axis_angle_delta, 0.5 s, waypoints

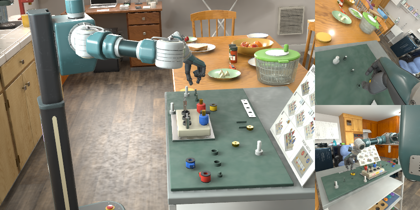R 528 -94 927, -1 0 -100, 99 17 -1, 10, tips 15 29 124, 15 64 126, 6 44 74, -10 41 66, -22 39 60. Base. Camera -216 -1800 1548, 29 88 -36, 94 -33 -5

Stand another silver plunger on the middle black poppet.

position: 2.9 4.2 -4.8; rotation: 0.27 -0.96 0.01 0.5; thumb: 0.0 0.0 0.0; index: 0.0 -0.1 0.0; middle: 0.0 0.0 0.0; ring: 0.0 0.0 -0.1; little: 0.0 0.0 0.0
base: 0.0 0.0 0.0
